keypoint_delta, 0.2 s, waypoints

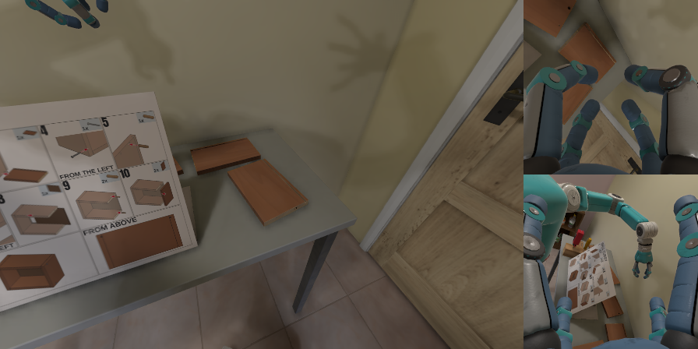R 148 -262 149, -99 7 -13, -11 25 96, 126, tips 0 -73 123, 72 0 123, 0 72 123, -72 0 123. L -287 -6 406, 13 84 53, -58 -37 73, 37, tips 0 26 123, 24 0 123, 0 -25 123, -24 0 123. Base. Head 16 40. Camera 364, 0 65 76, 100 0 0

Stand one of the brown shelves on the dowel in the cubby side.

R501500502499501499499501499 L536523530449493521526518466t500527500i528500500m500472500r472500500
